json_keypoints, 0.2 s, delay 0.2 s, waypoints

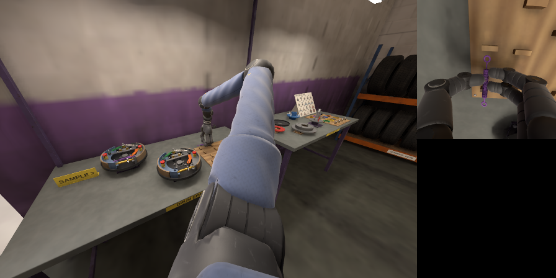R 335 -1036 26, 6 6 -100, -70 71 0, 5, tips 0 -15 158, 15 12 160, -15 12 160. Base. Head -76 27. Camera 74 -100 578, 22 -86 -46, -97 -24 0
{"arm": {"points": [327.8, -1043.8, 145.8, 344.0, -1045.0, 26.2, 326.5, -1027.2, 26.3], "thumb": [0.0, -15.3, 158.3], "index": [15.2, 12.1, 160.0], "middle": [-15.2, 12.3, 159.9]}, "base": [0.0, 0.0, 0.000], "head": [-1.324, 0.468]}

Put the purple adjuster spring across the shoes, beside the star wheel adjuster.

{"arm": {"points": [331.3, -971.2, 208.0, 345.2, -971.0, 88.4, 331.2, -956.7, 88.5], "thumb": [0.0, -11.6, 156.2], "index": [15.2, 8.6, 158.5], "middle": [-15.2, 9.5, 158.7]}, "base": [0.1, 0.0, 0.001]}
